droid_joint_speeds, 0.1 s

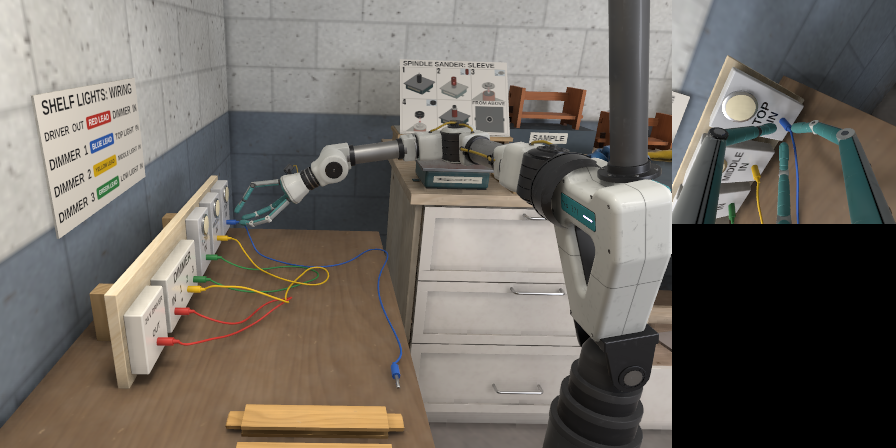R joints 105 81 -100 85 -95 22 6, 776 -528 70, 86 1 -52, -52 0 -86, 27, tips 0 -20 200, 17 10 199, -17 10 199. Torso joints 184. Base. Camera 542 757 529, -2 -94 -35, -100 1 3

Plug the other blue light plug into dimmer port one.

[0.08, 0.22, 0.14, 0.43, 0.26, 0.44, -0.36, 0.85, 0.000, 0.000, 0.000, 0.000, 0.000, 0.000, 0.000, 0.000, 0.000, 0.000, 0.000, 0.000, 0.00]
